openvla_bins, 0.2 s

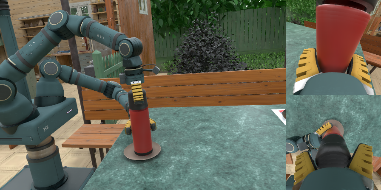R -21 15 884, 12 96 27, 12 26 -96, 87. L -7 137 919, 16 31 -94, -98 14 -12, 72. Camera 496, -10 -95 -28

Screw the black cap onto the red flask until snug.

128 128 128 128 128 128 255 128 128 128 128 128 128 244
